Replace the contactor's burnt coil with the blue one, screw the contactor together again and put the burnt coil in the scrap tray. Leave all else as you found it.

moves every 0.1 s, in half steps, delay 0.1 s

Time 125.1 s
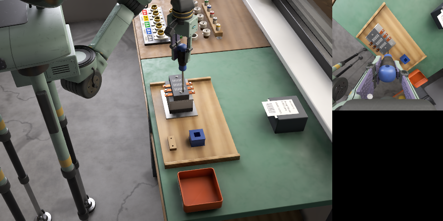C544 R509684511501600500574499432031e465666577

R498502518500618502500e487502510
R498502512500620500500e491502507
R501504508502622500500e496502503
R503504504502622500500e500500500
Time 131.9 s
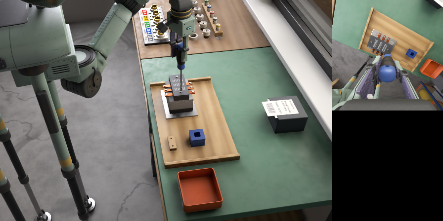C544 R508685514500600500546500411031e462667579

R501500504500616500500e498500500
R502500502500574500500
R502498500500532498500e500498500
hold
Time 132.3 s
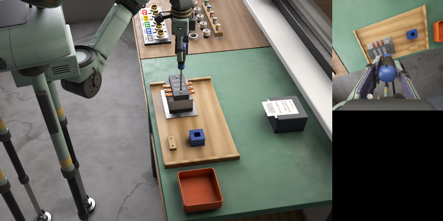C544 R508685515500600500480500402031e462668580

hold
R498502502502498502500
R500504502
R500506500
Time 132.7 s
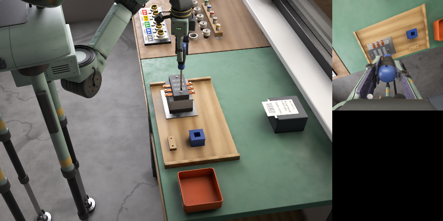C544 R508685515500600500481500402031e462667580

R500510500500496500500
R498510500500476500500
R498508500500450500500
R498506498500416500500e452454494
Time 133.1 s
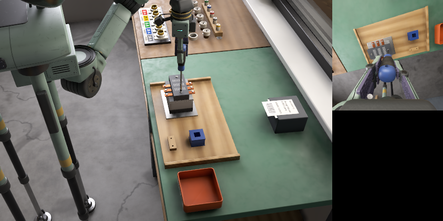C544 R508687515500600500492500400031e461667580

R498506498500390502500e461462493
R499506496500376502500e483482494
R501506494500374502500e500498498
R501506494500374502500e506502499
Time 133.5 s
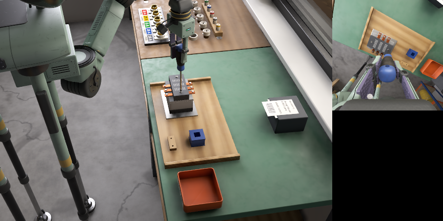C544 R508687514500600500573500432031e455660579

R501506496500376500500e506506501
R502506496500374500500e506506503
R504506497500376500500e506504501
R504506497500374500500e506504501
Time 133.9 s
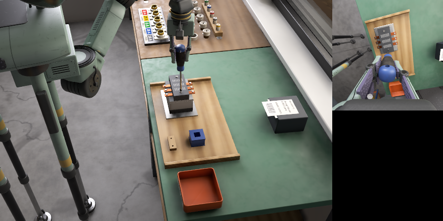C544 R508687513500600500600500502031e455660578

R504506499500374500500e504506501
R504506501500376500500e504506502
R506506501500372500500e502504502
R506506501500376500500e500502502
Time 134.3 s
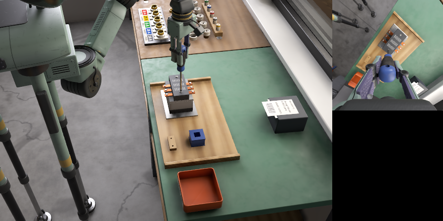C544 R509687513500600500551500586031e457661578

R506506503500376500500e504506502
R504506502500374500500e501506504
R503506504500376500500e498502504
R501506504500376500500e494498501
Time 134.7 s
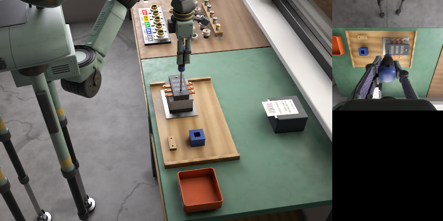C544 R509687513500600500476500597031e457661578

R501506504500372500500e499504504
R501506504502376500500e502506502
R501506504502382500500e494496501
R499506504500424500500
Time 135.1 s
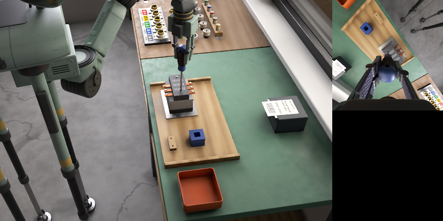C544 R510686514500600500409500541031e457661578

R500506502
hold
R502506500502500500500
hold
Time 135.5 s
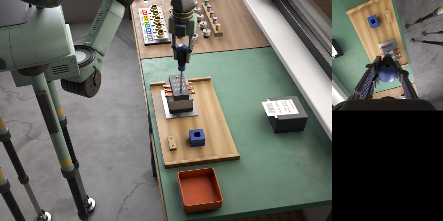C544 R509686515500600500402500520031e455660578

R500500500
R500494500
R500490500
R500490500502504500500
R500494498500524500500
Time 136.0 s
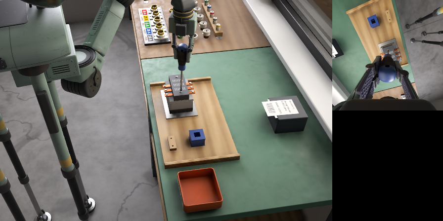C544 R509685515500600500402500520031e455659578

R500498498500552500500e531530506
R500500498500584500500
R501500496500610500500e544542504
R501500496500622500500e524522499
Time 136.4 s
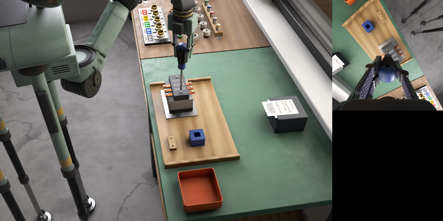C544 R509685514500600500415500552031e460664579

R499500496500624500500e508506497
R499500496500626500500e502500498
R498500498500626500500e500500500
R496500498500624500500e500500500
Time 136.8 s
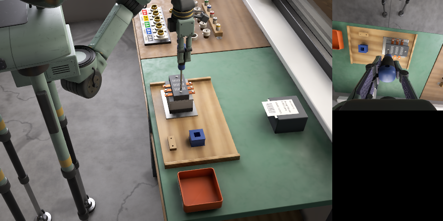C544 R509685513500600500497500600031e464667578

R494500499500626500500e498500502
R496500499500626500500e498498502
R496500501500626500500e496498501
R496500501500624500500e496500501
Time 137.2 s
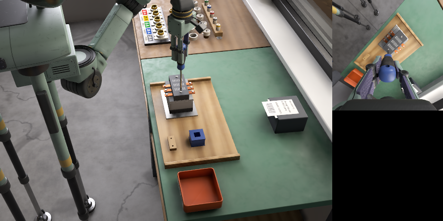C544 R509685513500600500569500572031e463667579

R496500501500626500500e496500501
R498498502500624500500e496498501
R498500504500626500500e496498501
R499500504500626500500e496498501
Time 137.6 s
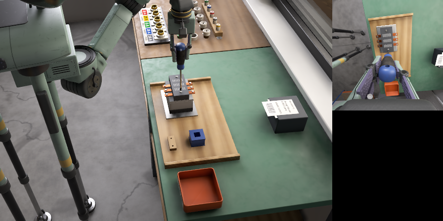C544 R508685513500600500600500492031e463667579

R499500504500624500500e496498501
R501498504500626500500e498498502
R501500504500626500500e498498502
R501500504500624500500e498498500
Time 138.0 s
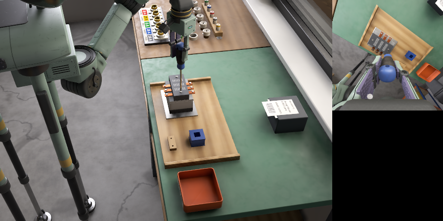C544 R508685514499600500556500417031e462667579

R502500502500616500500e498500500
R502498500500574500500e498500500
hold
R500500500
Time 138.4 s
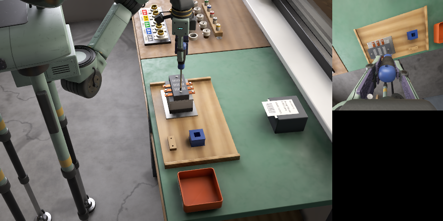C544 R508685515499600500481500402031e462667579

R500500500500500498500
hold
hold
R500506502500502502500
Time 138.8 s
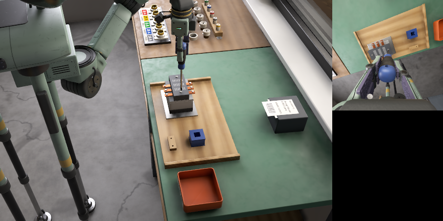C544 R508685515500600500481500402031e462667579

R500512502500498502500
R500512500500476500500
R498508500500448500500
R498506498502414500500e454454494
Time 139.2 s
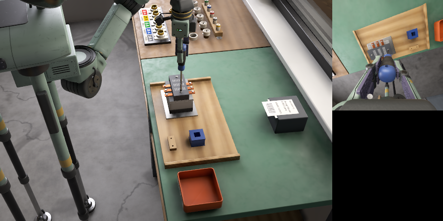C544 R508686515500600500491500400031e459665580

R499506496502390500500e461460493
R499506496500378502500e482482496
R501506496500376500500e500500500
R501506496500376500500e504504501
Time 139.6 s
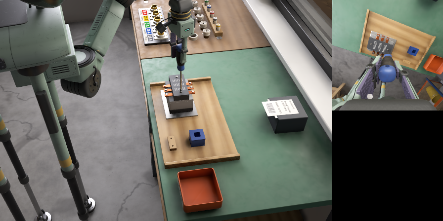C544 R508686514500600500555500417031e454660579

R502506496500374500500e504504501
R502506496500374500500e504504501
R504506497500376500500e504504501
R504506499500376500500e504504501
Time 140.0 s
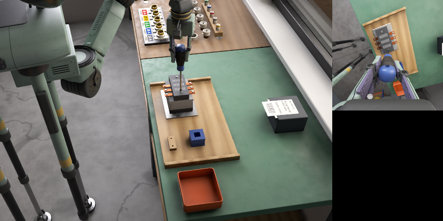C544 R508686513500600500600500491031e455660578

R504506499500376500500e504504502
R506506501500376500500e506504503
R506506501500374500500e506504501
R506506501500376500500e504506501
